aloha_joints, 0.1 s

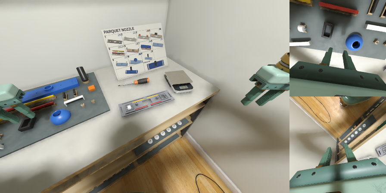R joints 144 72 -111 116 148 -122 85, 452 -360 154, -1 -1 -100, 0 100 -1, 40. L joints 105 95 -77 122 140 -124 -79, 393 448 102, 1 0 -100, 51 -86 1, 34. Torso joints 174. Base. Head 2 47. Camera 224 3 405, 69 3 -73, 4 -100 0
[1.836, 1.651, -1.335, 2.123, 2.435, -2.159, -1.376, 0.31, 2.509, 1.264, -1.939, 2.028, 2.587, -2.137, 1.486, 0.36, 0.174, 0.000, 0.000, 0.000, 0.037, 0.814]

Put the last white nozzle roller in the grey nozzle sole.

[1.872, 1.765, -1.371, 2.020, 2.425, -2.176, -1.566, 0.31, 2.517, 1.263, -1.939, 2.028, 2.594, -2.143, 1.491, 0.36, 0.172, 0.000, 0.000, 0.000, 0.037, 0.814]
